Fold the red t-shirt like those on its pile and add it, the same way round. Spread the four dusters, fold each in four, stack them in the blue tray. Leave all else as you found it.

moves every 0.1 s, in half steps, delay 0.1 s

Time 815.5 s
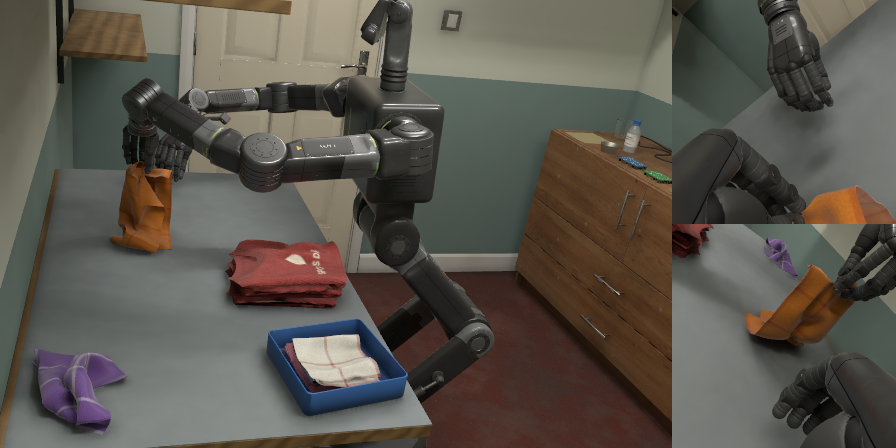C524 R415680701497597476486476404034t515522624i521571625m504571625r488572622l473574609e476638785 L407658651500600501527501404000t516460625i523449626m504449626r487453622l472451609e479625596

L496524526497500501500
L496524526
L496524526498500499500
L497524524496498500500
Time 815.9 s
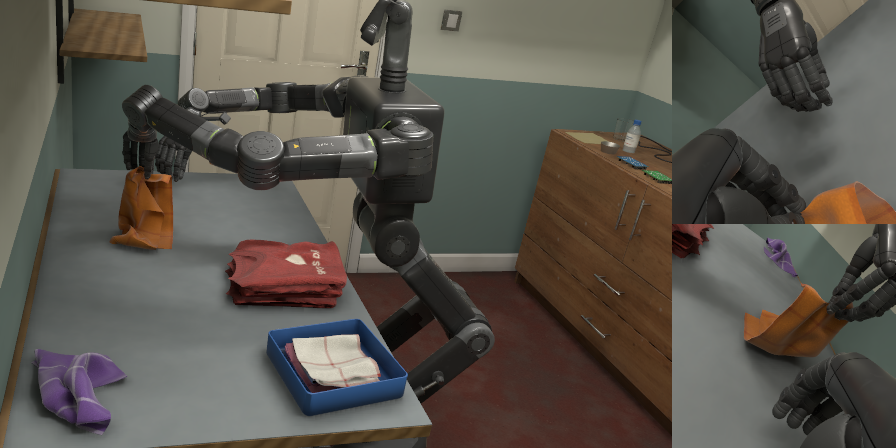C524 R415680701497597476486476404034t515522624i521571625m504571625r488572622l473574609e477638785 L405663657500600500527500404000t516460625i523449626m504449626r487453622l472451609e478627601

L497522521
L498520520497500501500
L498516515
L499514513498500499500e496494523
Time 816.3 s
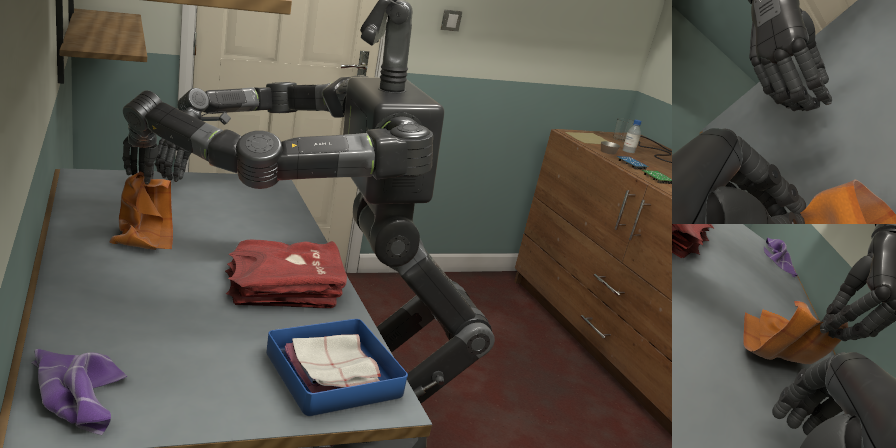C524 R415680701497597476486476404034t515522624i521571625m504571625r488572622l473574609e477638785 L404668661500600497528497404000t516460625i523449626m504449626r487453622l472451609e477628605

L500508507
hold
hold
hold
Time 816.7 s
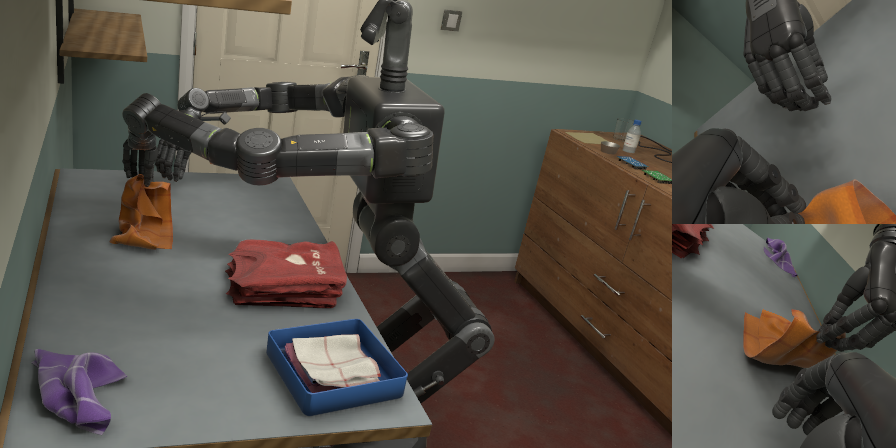C524 R415680701497597476486476404034t515522624i521571625m504571625r488572622l473574609e477638785 L404670663501600497528496404000t516460625i523449626m504449626r487453622l472451609e477627608

hold
hold
R504488498499508497500t500495500i500505500m500505500r500505500l500505500 L505486491502496501500
R504480498501516494500 L508474482503492502500
R505474496502520492500 L511466474505490503500
